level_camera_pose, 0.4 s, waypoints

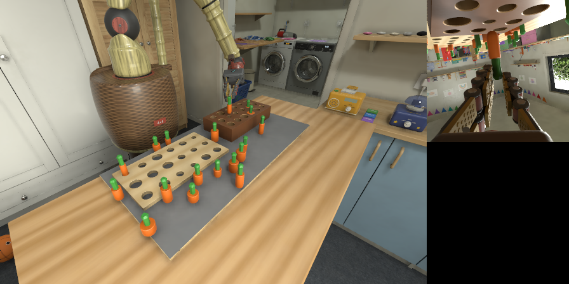R 61 264 742, -18 22 -96, 97 -12 -21, 14. Camera 419, -1 55 83, 100 2 0
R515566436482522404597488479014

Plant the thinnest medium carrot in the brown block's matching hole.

R515567435481522404597488478000
